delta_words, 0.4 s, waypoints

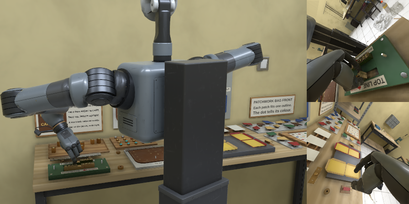R 220 355 1588, 0 100 1, 100 0 -3, 12, tips 16 26 123, 25 66 125, 6 44 75, -13 40 67. L -337 533 1322, 28 93 23, -60 -2 80, 5, tips 16 -31 123, 25 -60 124, 6 -45 64, -13 -42 57. Base. Camera 578, 0 21 98, 100 0 0

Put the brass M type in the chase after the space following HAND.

R open 1t500500500i500501500m500500500r500500500 L down 4 away 1 tipnear 4 tipright 2 close 5t501493498i499507498m500500500r500501500 B500500500
